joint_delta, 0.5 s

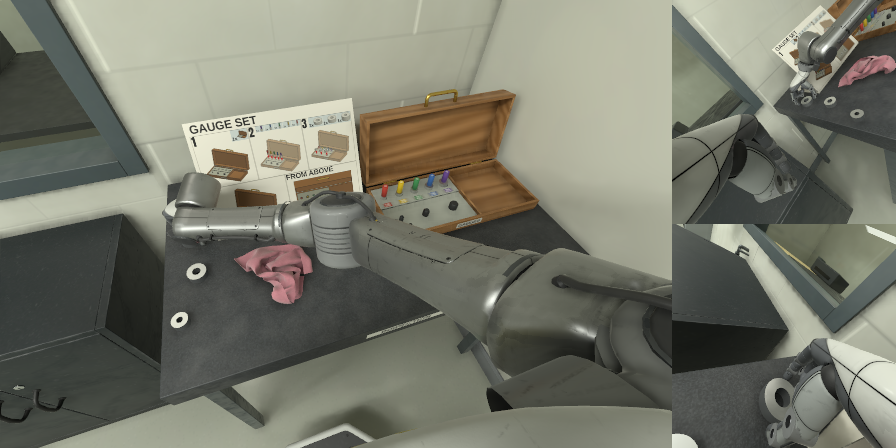R joints 64 -2 -72 47 43 -40 31, 726 194 17, 2 2 -100, 76 65 3, 43, tips 12 10 134, 16 91 136, 7 47 80, -11 43 71. L joints -32 90 13 130 72 -36 12, 449 471 190, 3 -2 -100, -91 42 -4, 0, tips 17 -39 135, 17 -61 136, 7 -47 80, -11 -44 71. Torso joints 836. Base. Head -18 50. Camera 126 -20 670, 61 -20 -77, -31 -95 0

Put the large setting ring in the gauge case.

R498499499497498506500494t500503500i500493500m500500500r500500500 L502501498499502500500500t500500500i500500500m500500500r500500500 B500500500
